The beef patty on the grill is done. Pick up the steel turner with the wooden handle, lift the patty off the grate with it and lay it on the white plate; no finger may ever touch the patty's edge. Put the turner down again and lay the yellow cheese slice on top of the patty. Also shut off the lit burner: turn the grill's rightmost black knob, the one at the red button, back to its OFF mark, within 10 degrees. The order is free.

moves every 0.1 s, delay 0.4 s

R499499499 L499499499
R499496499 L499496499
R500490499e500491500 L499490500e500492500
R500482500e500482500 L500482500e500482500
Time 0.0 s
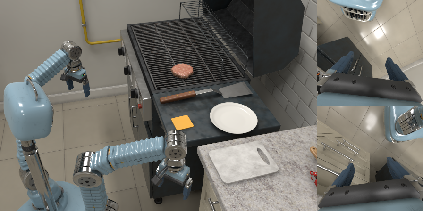C540 R517748426500600500415500552094e445723429 L407748569500600500415500552094e356728521

R499475500e500476500 L500475500e500476500
R499471500e502477500 L499470499e503477501
R499472499e502478500 L499472499e503478501
R500475499e501478500 L500475499e501479501
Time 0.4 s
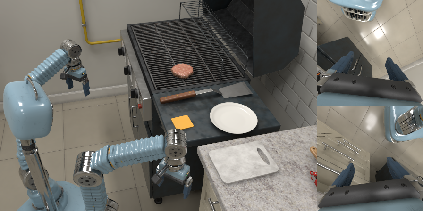C540 R517746426500600500415500552094e445722429 L407746569500600500415500552094e356727521

R500477499e500478500 L499477500e500478500
R499478500e500478500 L499478500e499478500
R499478500e499478500 L499478499e499478500
R499482499e497478500 L499482500e497478499
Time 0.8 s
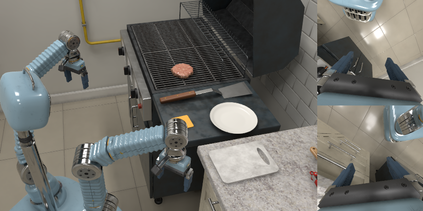C540 R517735426500600500415500552094e445713429 L407735569500600500415500552094e357718521

R499489499e497484500 L500489499e497484498
hold
hold
L499498500
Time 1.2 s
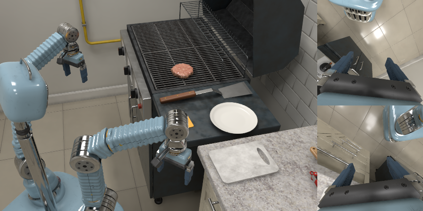C540 R517726426500600500415500552094e445704429 L407726569500600500415500552094e357709521

hold
hold
L492500496501493495462
L484503493501485490500
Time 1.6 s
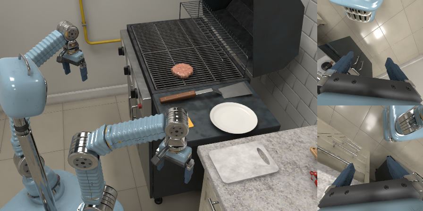C540 R517725426500600500415500552094e444700429 L407725569500600500415500552094e356705521

L476504489501477484500
L475506489500472480500
L477506488498469478500
L482507490496469478500
L489508491494471477500
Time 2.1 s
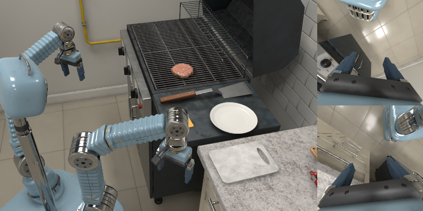C540 R517725426500600500415500552094e445700429 L404725568506600501410505543073e350704517

L495508493492472477500
L501508494489472476500
L507509496488474476500
L513510497486475475500
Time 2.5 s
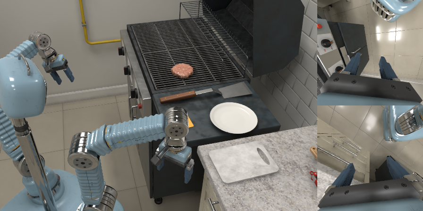C540 R517725426500600500415500552094e445700429 L395729563533594508406533503056e329705502

L518511498484477475500
L524512500482479474500
L530512502482481474500
L538512503480482474500
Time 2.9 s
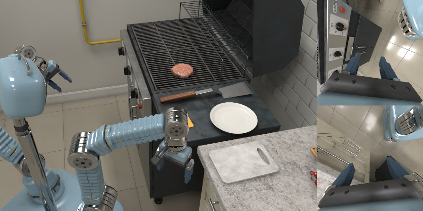C540 R517725426500600500415500552094e445700429 L395733561556582513425557467056e318710490

L543513504479484474500
L547513505478487474500
L548513506479490474500e497503544
L544512506481492478500e500503549
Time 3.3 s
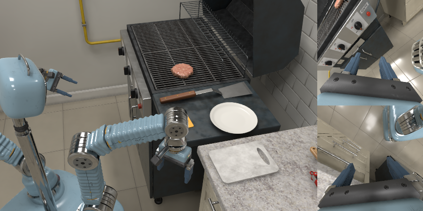C540 R516725426500600500415500552094e445700429 L405739561579558519469565430056e314712484

L539511505485495483500e506502547
L537510503487497486500e519496538
L543511503486497484500
L548510507484497482500
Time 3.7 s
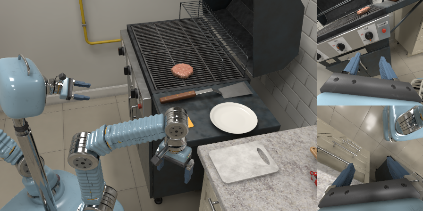C540 R517725426500600500415500552094e445700429 L421743563591535522503548412056e314713495

L543507509487497484500
L532505507491498487500
L519501503495499492500
L508499501
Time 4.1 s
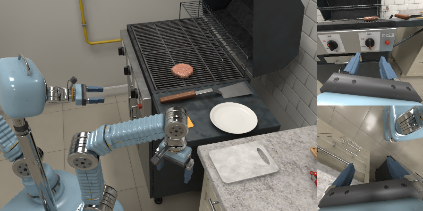C540 R516724426500600500415500552094e445700429 L440750565596515522519519404056e322710511

L502498500
hold
hold
hold
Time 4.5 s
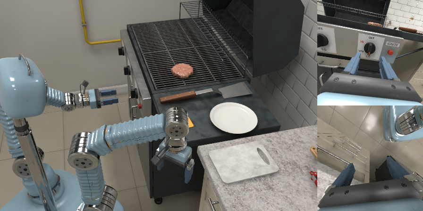C540 R517725426500600500415500552094e444700429 L453753569597501524524500403056e347703514

hold
hold
L499497499
L498496498
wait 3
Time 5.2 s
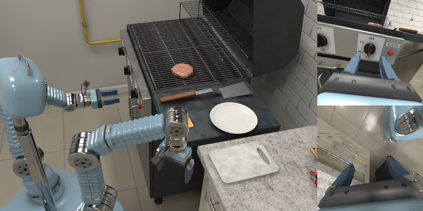C540 R517725426500600500415500552094e445700429 L454753569597501524524500403056e349703515

L513499503500500499478
L526500507
L535501510
L534500510
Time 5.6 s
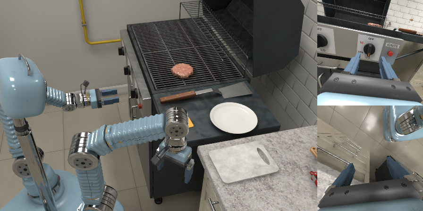C540 R517725426500600500415500552094e445700429 L454753569597501524524500403056e347703514

L529499508501499500500
L522498505e526502499
L512498502500500500500e516501498
hold
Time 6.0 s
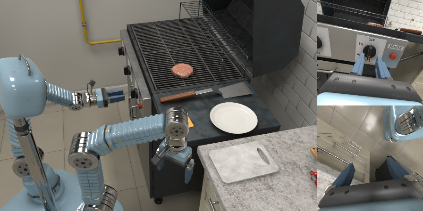C540 R517725426500600500415500552094e445700429 L461753571597500524524500403034e359703516

hold
hold
hold
L499498500500500500466
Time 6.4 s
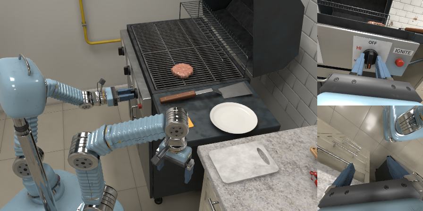C540 R517725426500600500415500552094e444700429 L473753574597500524524501403034e370704516

hold
hold
hold
hold
hold
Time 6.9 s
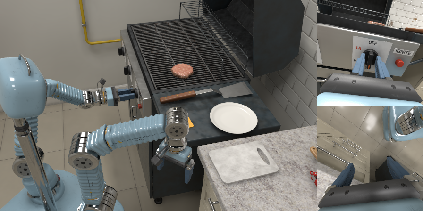C540 R517725426500600500415500552094e445700429 L473753574597500524524500403024e370704516

hold
hold
hold
L499499500
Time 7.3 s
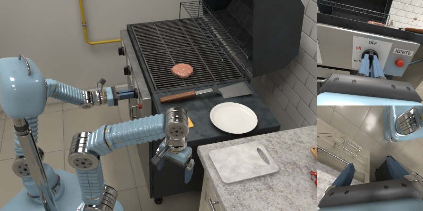C540 R517725426500600500415500552094e445700429 L473753574597500524524500403012e370703516

L499499501
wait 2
L499499501512499503500
L499499501525499506500
L499499501539500509500
L499499501549500511500
L498499502554500513500
L498498502554499513500e515500488
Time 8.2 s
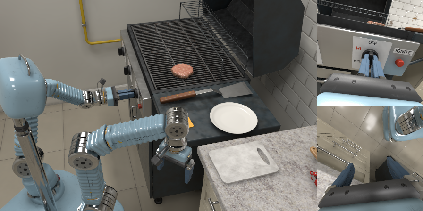C540 R517725426500600500415500552094e445700429 L473753574597500524524506403012e371703516

L498498503554499513500
L498498503555499513500
L498497504556499513500
L498496504555499513500
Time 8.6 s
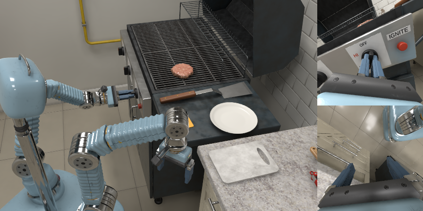C540 R517725426500600500415500552094e445700429 L473753573597500524518564426012e373703513

L498496504555499513500e524504483
L498495504555499513500e527506481
L498494504555500513500e529507480
L498494504555499513500
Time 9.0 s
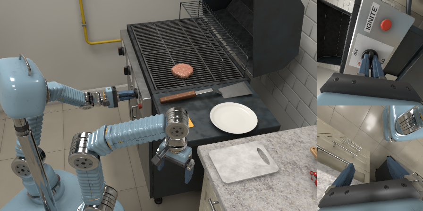C540 R517725426500600500415500552094e444700429 L473754573597500524502600491012e380703508

L498493504555499513500
L498493503554499512500
L498492503543499509500
L498492502531499506500
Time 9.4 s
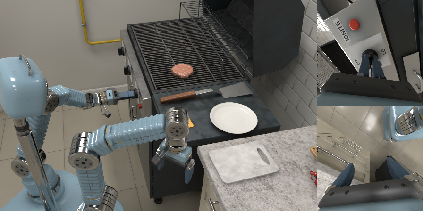C540 R517725426500600500415500552094e444700429 L473754573597500524486583554012e391706501

L499492502518499503500
hold
hold
hold
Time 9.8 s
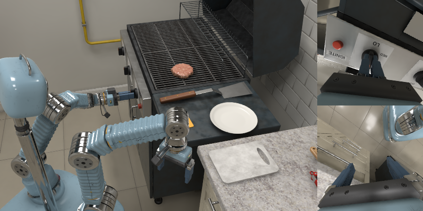C540 R517725426500600500415500552094e444700429 L473755574597501524477522595012e402710494

L499498500500500500500
hold
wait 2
L499498499500500500540
L499498499500500500540
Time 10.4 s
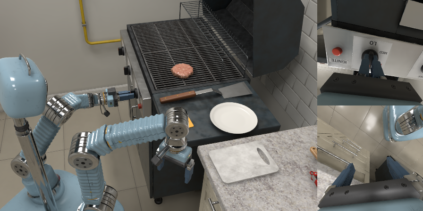C540 R517725426500600500415500552094e444700429 L473755574597501524476501597012e405712492

L499499500500500500540
L499499500500500500535
hold
hold
L494497499
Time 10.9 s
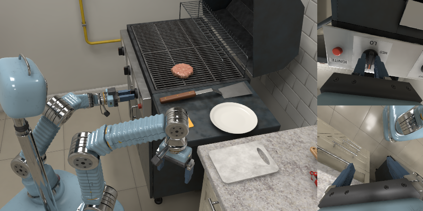C540 R517725426500600500415500552094e444700429 L473755574597501524476501597035e405712492

L484494497501499499500
L471492497
L459494500
L454496509
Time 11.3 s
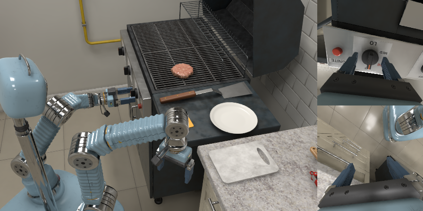C540 R517725426500600500415500552094e444700429 L473755574597501524476501597070e405712492

L457497523
L461496535
L464495541e493502540
L465495542e493504540
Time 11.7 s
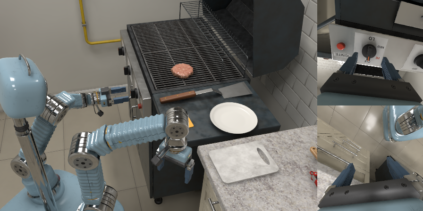C540 R517725426500600500415500552094e444700429 L465753573597500525475500597070e399709492

L466495541e492506539
L469495537e491507535
L476496529e493506528
L483497519e495505519
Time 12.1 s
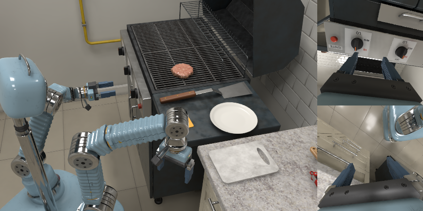C540 R517725426500600500415500552094e445700429 L446752585597500524476500597070e394707505

L492498508
L497498502
hold
hold
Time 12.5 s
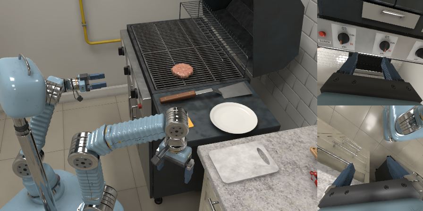C540 R517725426500600500415500552094e444700429 L434751600597500524476500597070e390710519

hold
hold
hold
L500499499
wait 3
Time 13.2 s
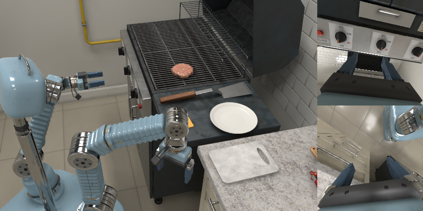C540 R517725426500600500415500552094e444700429 L432751603597500525475500597070e390710521

R494495510500495498466
R488491522501490496500
R482487535501484493500
R479485542501480492500
R478483548500477491500e477503499
R479484548500476490500e481503500
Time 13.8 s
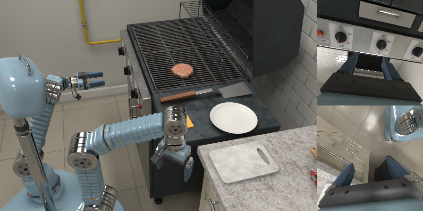C540 R516724427500600500414500550094e444700429 L432751602597500525475500597070e390710521

R482484550499475490500e486502499
R484484550498474489500e492501497
R486484551497473488500e497500498
R489485552496473488500e502500500
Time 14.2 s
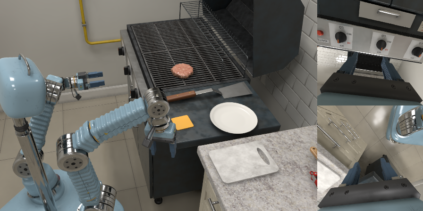C540 R507718446513599502403512522060e434701428 L432751603597500525475500597070e390710521

R493485553495472487500e509498504
R497485553494470486500e513498506
R501486554492469485500e517497510
R505487554490469484500e520496514
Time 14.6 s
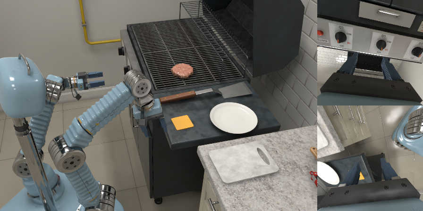C540 R501712467527596505405528484060e430701428 L432751603597500525475500597070e390710521

R511488553488470483500e521496518
R516489551487470482500e521497522
R522490548485471482500e518499526
R527491546484471482500e514500529
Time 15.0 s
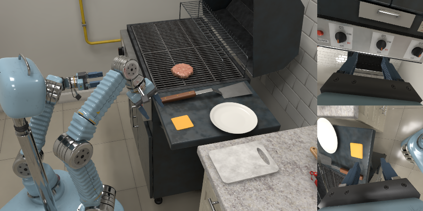C540 R500707489542590510427540445060e435700431 L432751603597500525475500597070e390710520

R533493544483472482500
R537495541482474481500
R541496537481476481500
R543497534481478482500
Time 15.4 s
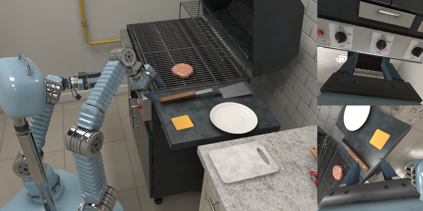C540 R505703507557581513462540417060e442699440 L432751603597500525475500597070e390710520

R537498525485483485500
R528498517489488489500
R515498508494493494500
R507498502498497497500
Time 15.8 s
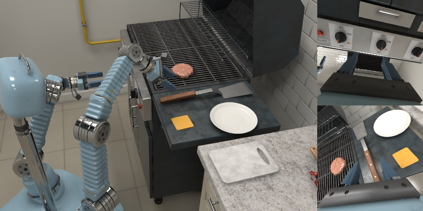C540 R521702527572567517508516402060e446700453 L432751603597500525475500597070e390710520

hold
hold
hold
hold
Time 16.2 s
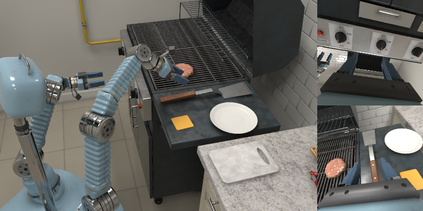C540 R531702534577560519524500403060e449702460 L432751603597500525475500597070e390710520

hold
R500498499
R500497498
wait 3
R504507499500500499500
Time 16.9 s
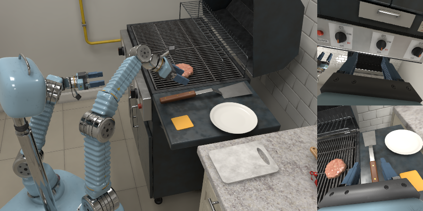C540 R531702533578560519524500403060e450702460 L432751603597500525475500597070e390710520

R510517500501500498500
R517528500501500496500
R520533500501500496500
R517533500501500496500
R513528500501500497500
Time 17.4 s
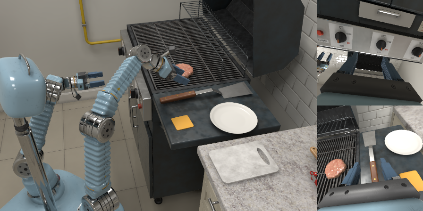C540 R532702533578559519524500403060e449702459 L432751603597500525475500597070e390710520

R507522500
R504517499
R500510500
R499504500
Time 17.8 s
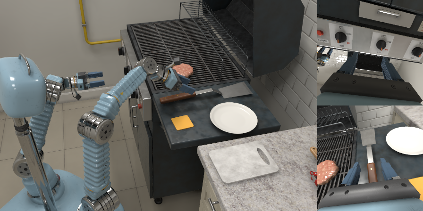C540 R538714534581556520524500403060e448701457 L432751603597500525475500597070e390710520

R499500499
hold
hold
R500499499
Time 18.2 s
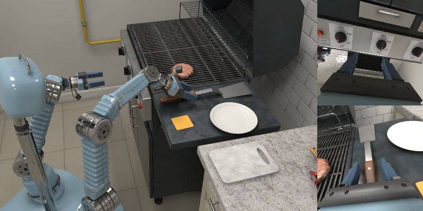C540 R541723534582554520524500403060e447701457 L432751603597500525475500597070e390710520

R500501499
R500502499
R499502499
R499501499
R499501499e502500500
